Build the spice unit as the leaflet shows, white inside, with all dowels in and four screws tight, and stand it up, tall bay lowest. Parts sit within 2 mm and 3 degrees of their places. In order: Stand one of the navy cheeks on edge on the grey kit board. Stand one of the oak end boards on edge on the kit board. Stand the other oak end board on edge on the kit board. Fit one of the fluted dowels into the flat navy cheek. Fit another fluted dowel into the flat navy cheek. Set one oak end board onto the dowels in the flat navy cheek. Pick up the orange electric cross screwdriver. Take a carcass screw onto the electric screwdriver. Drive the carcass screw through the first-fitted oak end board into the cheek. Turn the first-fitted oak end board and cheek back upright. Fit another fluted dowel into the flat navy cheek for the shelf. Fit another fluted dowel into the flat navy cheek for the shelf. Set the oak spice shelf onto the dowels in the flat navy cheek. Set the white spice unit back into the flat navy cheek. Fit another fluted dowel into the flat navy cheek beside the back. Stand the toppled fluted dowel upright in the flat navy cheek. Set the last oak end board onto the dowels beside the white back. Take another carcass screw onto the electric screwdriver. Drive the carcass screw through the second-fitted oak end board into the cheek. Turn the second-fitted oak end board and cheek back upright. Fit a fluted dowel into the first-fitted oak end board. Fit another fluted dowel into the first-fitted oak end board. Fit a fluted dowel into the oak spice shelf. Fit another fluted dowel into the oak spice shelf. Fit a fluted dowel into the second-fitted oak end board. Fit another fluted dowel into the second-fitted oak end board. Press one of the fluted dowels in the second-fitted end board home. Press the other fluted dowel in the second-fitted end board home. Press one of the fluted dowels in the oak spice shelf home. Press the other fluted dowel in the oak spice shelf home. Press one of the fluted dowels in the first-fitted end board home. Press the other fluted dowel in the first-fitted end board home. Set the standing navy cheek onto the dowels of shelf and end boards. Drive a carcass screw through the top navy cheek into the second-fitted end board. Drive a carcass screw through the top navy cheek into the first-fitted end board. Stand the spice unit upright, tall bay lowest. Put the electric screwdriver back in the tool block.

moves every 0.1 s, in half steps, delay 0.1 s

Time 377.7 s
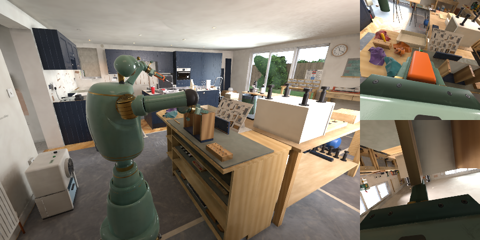C519 R554580530589529536462501592000e514536444 L454519647579549537541502409042e367549622

hold
hold
hold
hold
hold
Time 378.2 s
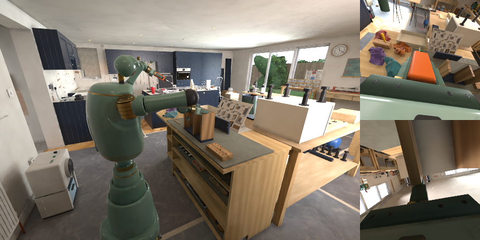C519 R554580530589529536462501592000e514536444 L454519647579549537541502409042e367549622

hold
R502550498
R502542498
R502526496495500514500
R502512494499504514500
